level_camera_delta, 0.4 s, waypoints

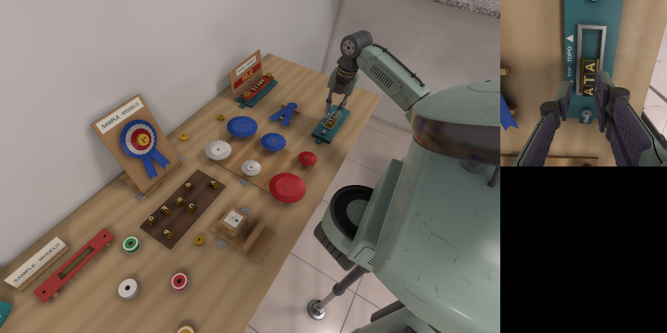R 331 643 791, 0 100 0, 86 0 -52, 27. Base. Camera 1586, 3 78 63, 100 -4 0

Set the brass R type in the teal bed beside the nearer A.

R371491408500468500500
